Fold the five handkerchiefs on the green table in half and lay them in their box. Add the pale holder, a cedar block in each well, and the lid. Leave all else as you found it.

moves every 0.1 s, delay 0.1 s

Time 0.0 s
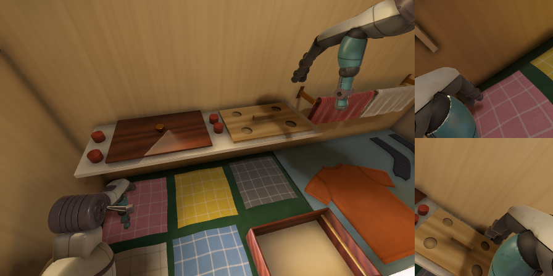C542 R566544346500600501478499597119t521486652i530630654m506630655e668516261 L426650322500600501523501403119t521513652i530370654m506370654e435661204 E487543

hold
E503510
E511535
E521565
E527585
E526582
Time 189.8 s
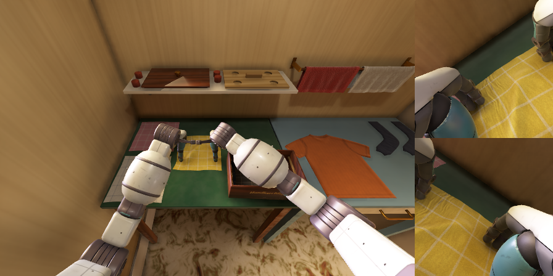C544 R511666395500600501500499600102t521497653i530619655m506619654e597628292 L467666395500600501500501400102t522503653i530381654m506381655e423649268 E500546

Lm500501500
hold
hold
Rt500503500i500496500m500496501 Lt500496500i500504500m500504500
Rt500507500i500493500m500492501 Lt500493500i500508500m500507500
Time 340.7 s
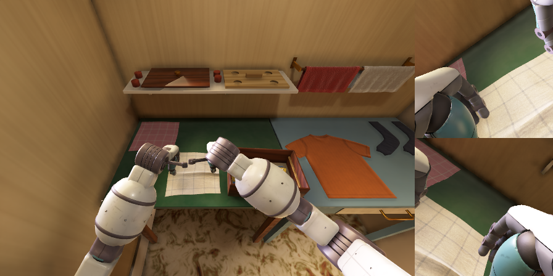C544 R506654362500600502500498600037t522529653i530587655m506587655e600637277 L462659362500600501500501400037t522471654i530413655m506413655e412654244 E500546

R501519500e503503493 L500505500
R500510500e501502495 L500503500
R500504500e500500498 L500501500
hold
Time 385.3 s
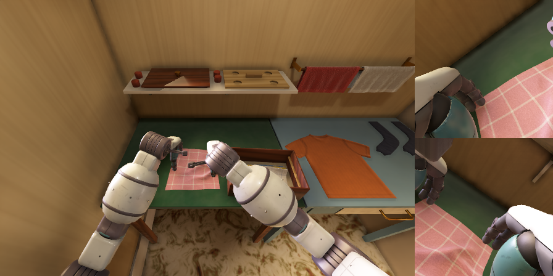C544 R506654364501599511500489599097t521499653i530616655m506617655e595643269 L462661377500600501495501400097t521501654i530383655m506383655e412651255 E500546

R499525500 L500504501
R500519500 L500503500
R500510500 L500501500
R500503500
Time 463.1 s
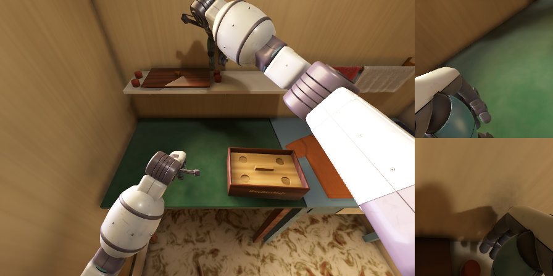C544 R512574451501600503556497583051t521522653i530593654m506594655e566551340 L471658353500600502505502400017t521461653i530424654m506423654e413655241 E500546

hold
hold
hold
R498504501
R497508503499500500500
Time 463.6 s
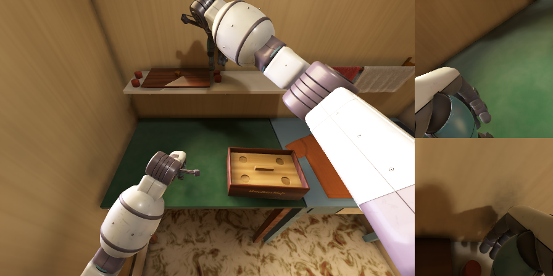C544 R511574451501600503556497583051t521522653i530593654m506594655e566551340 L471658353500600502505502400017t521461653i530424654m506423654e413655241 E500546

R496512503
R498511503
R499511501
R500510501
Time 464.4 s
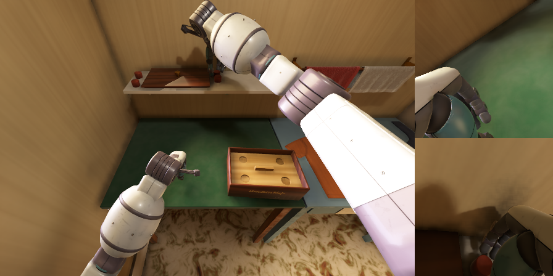C544 R510583452501600502556498583051t521522653i530593654m506594655e564555340 L471658353500600502505502400017t521461653i530424654m506423654e413655241 E500546

hold
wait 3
R501500500
hold
hold
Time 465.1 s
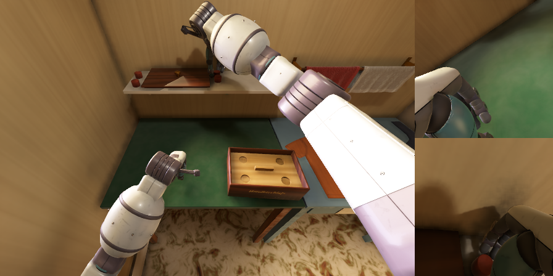C544 R510583452501600502556498583051t521522653i530593654m506594655e564556340 L471658353500600502505502400017t521461653i530424654m506423654e413655241 E500546

hold
Rt500502500i500499500m500498500
Rt500505500i500495500m500495500
Rt500505500m500495500
Rt500505500i500495500m500495500
Rt500504500i500495500m500495500
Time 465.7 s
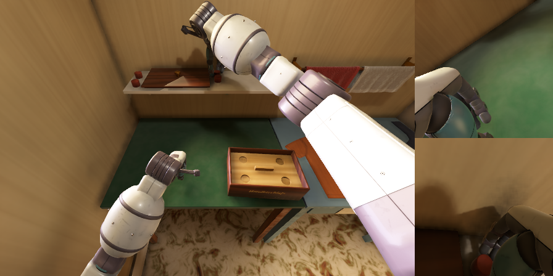C544 R511583452501600502556498583043t522525653i530589655m506590655e564556340 L471658353500600502505502400017t521461653i530424654m506423654e413655241 E500546

Rt500504500i500495500m500495500
Rt500504500i500495500m500495500
Rt500504500i500495500m500495500
Rt500505500i500495500m500495500
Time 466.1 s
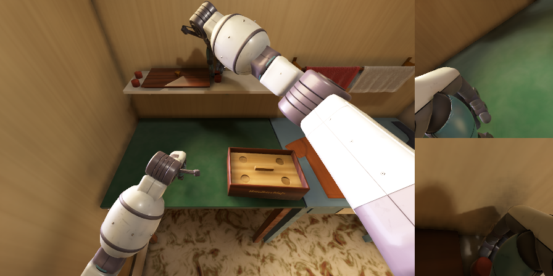C544 R511583452501600502556498583033t522530653i530584655m506584655e564556340 L471658353500600502505502400017t521461653i530424654m506423654e413655241 E500546

Rt500505500i500495500m500495500
Rt500501500i500499500m500499500
R500500500t500505499i500497499m500499499
Rt500510497i500495498m500498498
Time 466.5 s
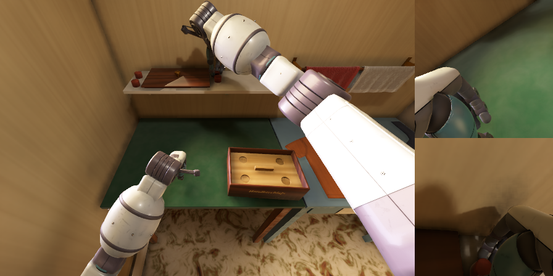C544 R511583452501600502556498583028t522532654i530581655m506580655e564556340 L471658353500600502505502400017t521461653i530424654m506423654e413655241 E500546

Rt501513497i500493498m500496498
hold
Ri500492498m500495499
hold
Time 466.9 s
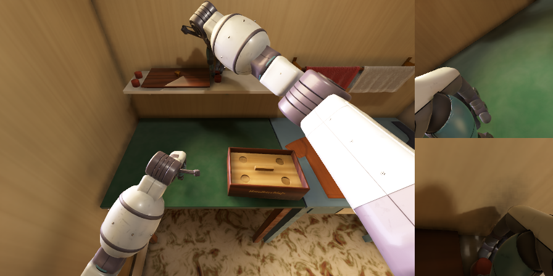C544 R511583452501600502556498583026t522534653i530580654m506580654e564556340 L471658353500600502505502400017t521461653i530424654m506423654e413655241 E500546

hold
hold
hold
R501490500500499500500
R501481499500498500500e505488501
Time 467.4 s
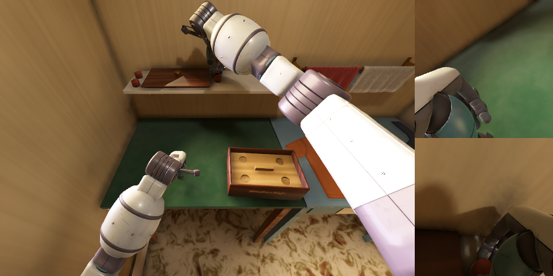C544 R511583452501600502556498583026t522533653i530580654m506580655e564556340 L471658353500600502505502400017t521461653i530424654m506423654e413655241 E500546

R503476496500496500500
R505482491500493500500
R509485483500489501500
R512489474500486501500
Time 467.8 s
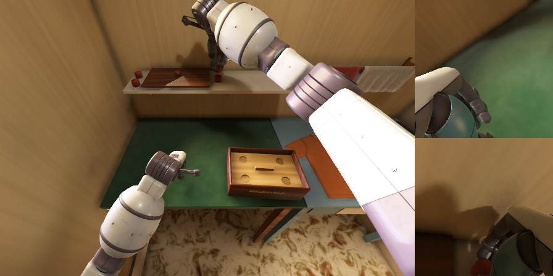C544 R512574450501600502550497587026t522533653i530580654m506580655e568552340 L471658353500600502505502400017t521461653i530424654m506423654e413655241 E500546

R515492466499484500500
R516493462499483500500
R515496461499482501500e549511483
R514499462499482501500e546510482
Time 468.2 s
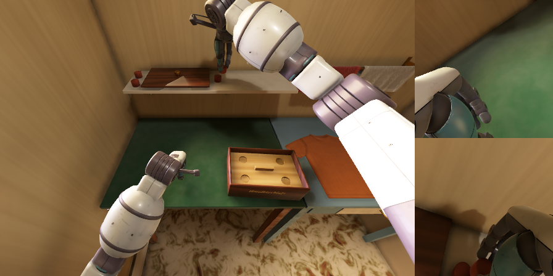C544 R518571436501600503530497595026t522533653i530580654m506580655e586557336 L471658353500600502505502400017t521461653i530424654m506423654e413655241 E500546

R514500464499483501500e542509482
R514502466499484501500
R514503466499484501500
R514504465498484500500
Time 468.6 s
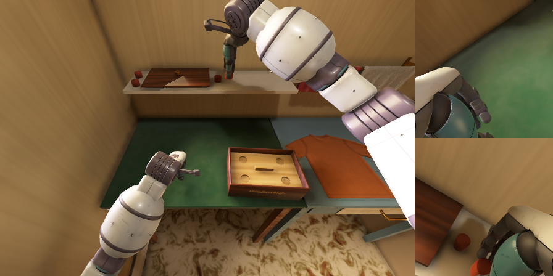C544 R523571422500600503506497600026t522533653i530580654m506580655e604561328 L471658353500600502505502400017t521461653i530424654m506423654e413655241 E500546

R514505465498484500500
R513506466499484500500
R513506467499484501500
R512508469499484501500e530506477
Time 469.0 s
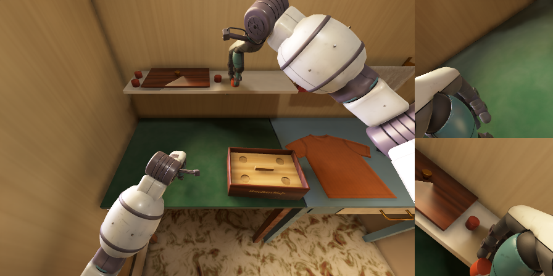C544 R528573408500600503484497599026t522533653i530580654m506580655e617565320 L471658353500600502505502400017t521461653i530424654m506423654e413655241 E500546

R511508471499484501500
R511509472499484501500
R510513474498484501500
R510517476499484500500
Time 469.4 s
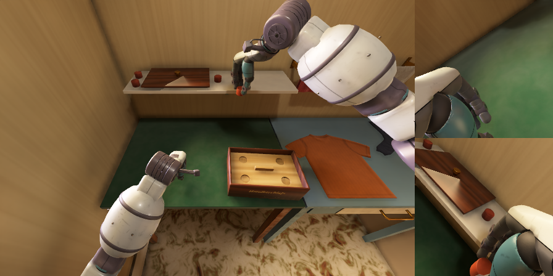C544 R533577396499600503463497593026t522533653i530580654m506580655e628568311 L471658353500600502505502400017t521461653i530424654m506423654e413655241 E500546

R509520477499484500500
R509523477499484501500
R508526478499484501500
R508529479499484500500
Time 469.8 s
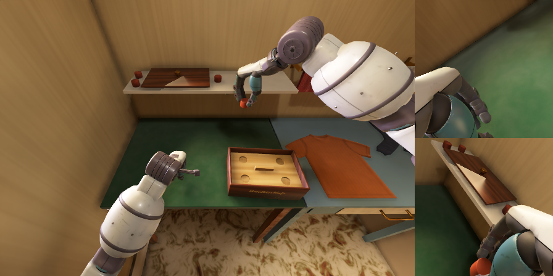C544 R536585387499600502443497582026t522533653i530580654m506580655e637572302 L471658353500600502505502400017t521461653i530424654m506423654e413655241 E500546

R507530480499484500500
R507531481499484500500
R506531482499484501500e512507481
R505532483499484501500
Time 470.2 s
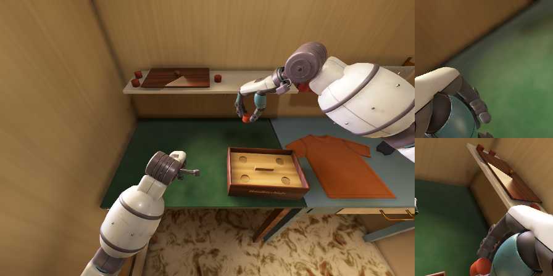C544 R539597379499600502426498567026t522533653i530580654m506580655e643577293 L471658353500600502505502400017t521461653i530424654m506423654e413655241 E500546

R504533483500483501500
R504535483500483500500
R504537485500483500500
R504538486499483500500
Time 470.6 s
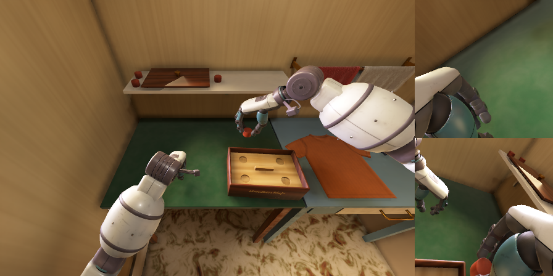C544 R541610372498600502412498548026t522533653i530580654m506580655e646580286 L471658353500600502505502400017t521461653i530424654m506423654e413655241 E500546

R503540487499484500500
R502541488499486500500
R500540491499489500500e498512494
R500537494500492500500e498510495
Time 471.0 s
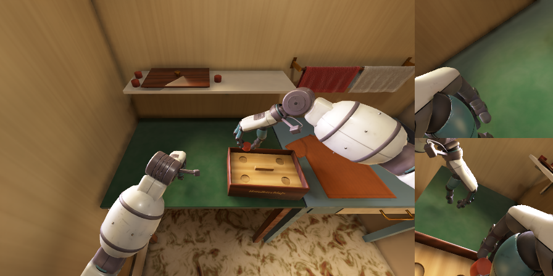C544 R542627367498600501404498528026t522533653i530580654m506580655e646586282 L471658353500600502505502400017t521461653i530424654m506423654e413655241 E500546

R500530496500495500500
R500525497
R500513499500499500500
hold
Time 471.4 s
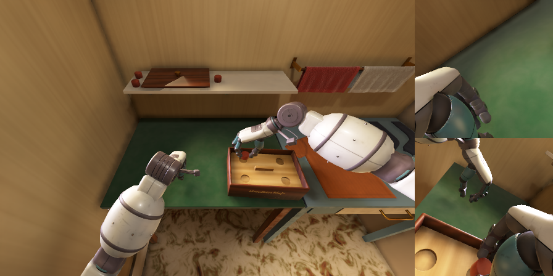C544 R542639365498600500403498522026t522533653i530580654m506580655e645590281 L471659353500600502505502400017t521461653i530424654m506423654e413655241 E500546

R500500500
hold
hold
R500500501
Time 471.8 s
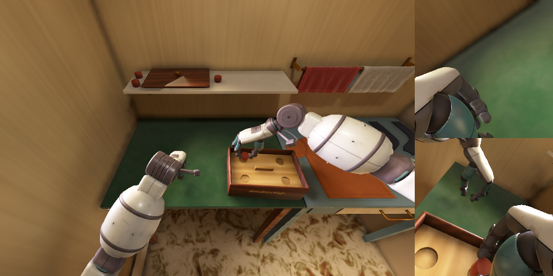C544 R542639365498600500402498522026t522533653i530580654m506580655e645591281 L471659353500600502505502400017t521461653i530424654m506423654e413655241 E500546

R499502502
R499504503
R499506504
R500506503
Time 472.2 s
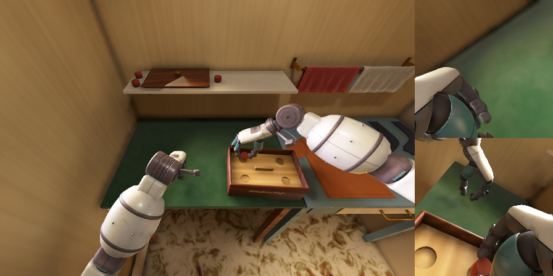C544 R542640366498600500402498522026t522533653i530580654m506580655e645591281 L471659353500600502505502400017t521461653i530424654m506423654e413655241 E500546

R500507502
R500507500
R500508500
R500508500
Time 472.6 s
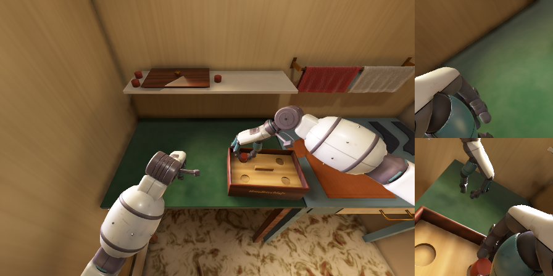C544 R542643367498600500402498522026t522533653i530580654m506580655e644592281 L471659353500600502505502400017t521461653i530424654m506423654e413655241 E500546

R500508500
R500506500
R501504500
R500502500
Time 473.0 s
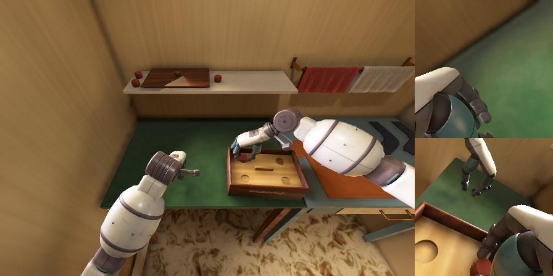C544 R542646367498600500402498522026t522533653i530580654m506580655e643593281 L471659353500600502505502400017t521461653i530424654m506423654e413655241 E500546

R500501500
hold
Rt502512497i499492498
hold
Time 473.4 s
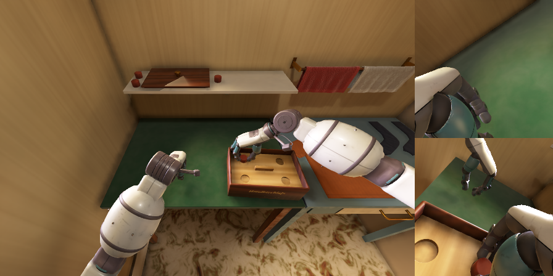C544 R542646367498600500402498522026t522533653i530580654m506580655e643594281 L471658353500600502505502400017t521461653i530424654m506423654e413655241 E500546

hold
R500502500
hold
hold
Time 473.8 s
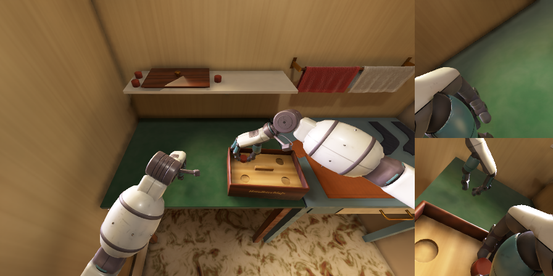C544 R542647367498600501402498522026t522533653i530580655m506579655e643594281 L471658353500600502505502400017t521461653i530424654m506423654e413655241 E500546

Rt501509498i500494498
Rt500503500i500498500m500499500
Rt500499500i500501500m500501500
hold
Ri500501500m500501500
Rt500499500i500501500m500501500
Rt500497500i500503500m500503500
Rt500494500i500507500m500508500
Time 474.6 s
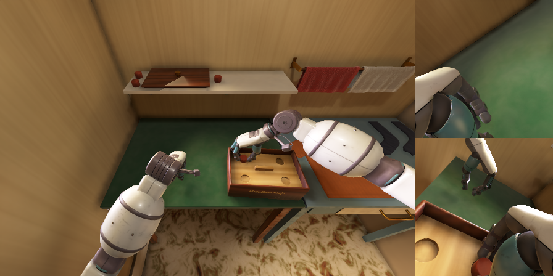C544 R542647367498600500402498522029t522531653i530582655m506581655e643594281 L471659353500600502505502400017t521461653i530424654m506423654e413655241 E500546

Rt499494500i500505500m500506500
hold
hold
hold
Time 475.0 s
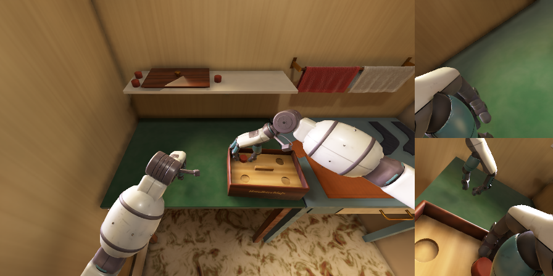C544 R542647367498600500402498522041t522526653i530587655m506588655e643594281 L471658353500600502505502400017t521461653i530424654m506423654e413655241 E500546

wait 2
R500491500t499500500
R500481500
R500469501500501500500t500502500
R500462501500502500500t500503500
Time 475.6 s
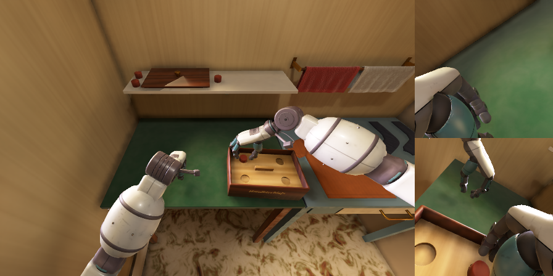C544 R542642367498600501402498522042t521525653i530587655m506588655e644593281 L471658353500600502505502400017t521461653i530424654m506423654e413655241 E500546

R499455503500504500500e505482507
R498452506500507500500t500499500i500502500m500502500e504481509
R495451510500510500500t500495500i500506500m500506500e500483512
R493452514499512500500e497485515
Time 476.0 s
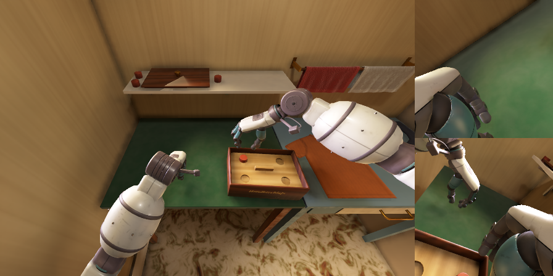C544 R541624369498600501404498529041t521527653i530588655m506589655e645586284 L471658353500600502505502400017t521461653i530424654m506423654e413655241 E500546

R492452517500513500500
R492454518500514500500
R492455519500514500500
R491456520500513500500
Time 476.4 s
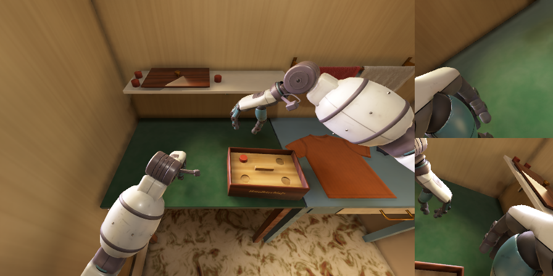C544 R538604375498600501412498547050t521523653i530593655m505594655e644580290 L471658353500600502505502400017t521461653i530424654m506423654e413655241 E500546

R489455523500513500500
R487455526501513500500
R485458529501513500500e480480529
R485463532501513499500
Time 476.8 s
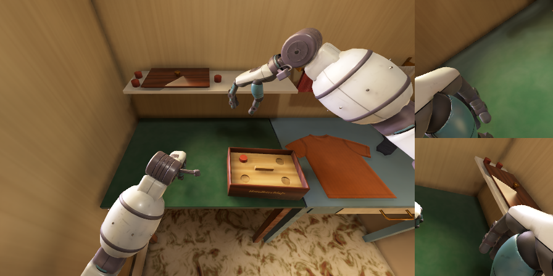C544 R533586385498600501422498562050t521523653i530593655m505594655e638574300 L471658353500600502505502400017t521461653i530424654m506423654e413655241 E500546

R485469534500514499500
R484477535500514500500
R483483539501513500500
R482486543501513500500
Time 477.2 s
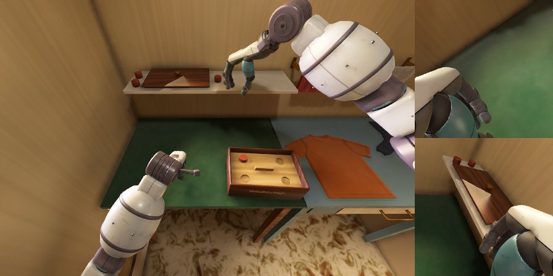C544 R527575399498600500435499576050t521523653i530593655m505594655e628567312 L471658353500600502505502400017t521461653i530424654m506423654e413655241 E500546

R480489546501513500500
R480492547501513499500
R480496547501512499500e464487524
R481500546501511499500e465488521
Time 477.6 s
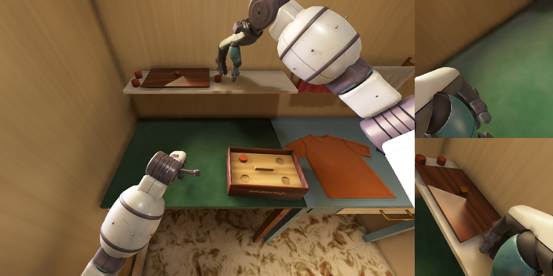C544 R520570417499600500450499586050t521523653i530593655m505594655e613563323 L471658353500600502505502400017t521461653i530424654m506423654e413655241 E500546

R483505544502511500500e466492518
R485509540502510500500e469496515
R489512532502507500500
R492512523501505499500
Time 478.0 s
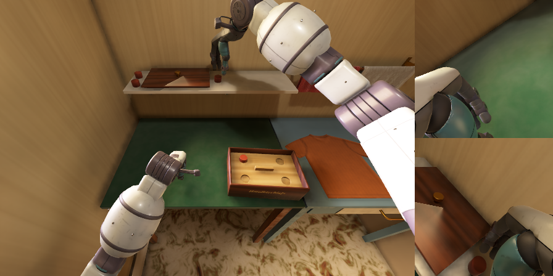C544 R513572434499600501463499593050t521523653i530593655m505594655e599558331 L471658353500600502505502400017t521461653i530424654m506423654e413655241 E500546

R496506513
hold
hold
hold
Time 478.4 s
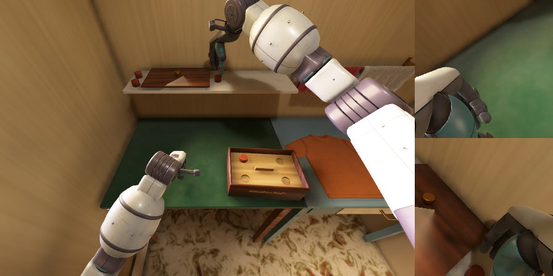C544 R511574439500600501466499594050t521523653i530593655m505594655e593558333 L471658353500600502505502400017t521461653i530424654m506423654e413655241 E500546

hold
R501505500
R502509500
R503512499
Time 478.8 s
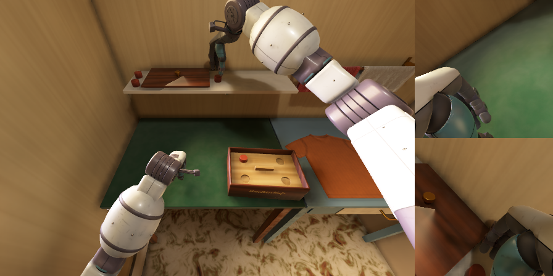C544 R512575438499600502465498594050t521523653i530593655m505594655e594558333 L471658353500600502505502400017t521461653i530424654m506423654e413655241 E500546

R503511499
R502512500
R500512500
R499512500
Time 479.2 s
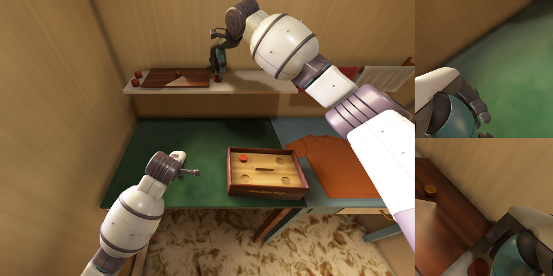C544 R512579438499600502465498594050t521523653i530593655m505594655e595561332 L471658353500600502505502400017t521461653i530424654m506423654e413655241 E500546

R500510500
R500507500
hold
hold
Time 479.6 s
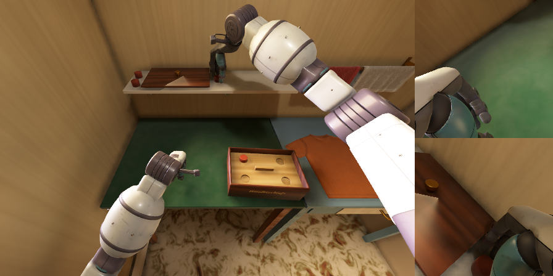C544 R512583438499600502465498594050t521523653i530593655m505594655e595563332 L471658353500600502505502400017t521461653i530424654m506423654e413655241 E500546

hold
Rt500505500i500496500m500496500
Rt500507500i500495500m500494500
Ri500494500
Rt500505500i500494500m500494500
Rt500504500i500494500m500494500
